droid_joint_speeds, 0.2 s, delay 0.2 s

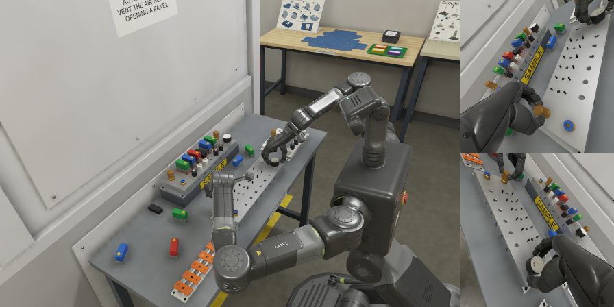R joints 126 58 -119 128 74 -48 44, 440 -163 61, 0 -1 -100, 84 55 -1, 42, tips 15 18 124, 24 75 126, 6 76 125, -10 41 63, -22 40 56. L joints 94 56 -81 112 79 -61 19, 503 169 67, 0 0 -100, -77 63 0, 17, tips 15 -32 124, 23 -64 125, 6 -62 124, -9 -40 58, -21 -40 53. Torso joints 213. Base. Camera -56 893 970, 46 -66 -60, -84 -53 -6

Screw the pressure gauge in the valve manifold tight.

[-0.65, 0.02, 0.84, -0.49, 1.24, -0.54, -2.25, 0.56, 0.000, 0.000, 0.000, 0.000, 0.000, 0.000, 0.000, 0.000, 0.000, 0.000, -0.001, 0.007, -0.001, -0.001, 0.007, 0.07, -0.20, 0.04, -0.56, 0.99, -0.43, -1.80, 0.98, 0.000, 0.005, 0.005, 0.004, -0.003, 0.005, 0.003, -0.007, 0.004, 0.000, 0.000, 0.000, -0.002, -0.006, -0.006, -0.020, 0.000, 0.000, 0.00]
